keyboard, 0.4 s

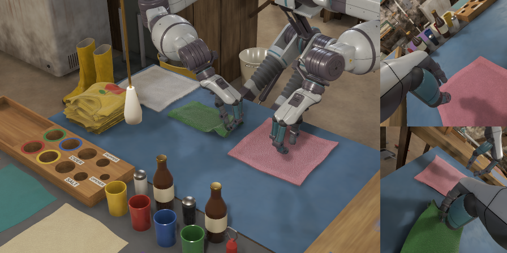R 98 981 1511, 2 100 -3, 76 -3 -65, 2, tips 22 51 151, 29 73 154, 6 73 153. L 257 917 1296, 2 100 2, 75 -2 66, 28, tips 22 -34 154, 30 -82 155, 6 -82 154. Base. Camera 1805, -2 55 84, 100 3 0

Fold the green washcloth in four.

R> a1 r8 w1 k1 l1 x2 thumb 0 2 0 index 0 -1 0 middle 0 -3 0 L> x1
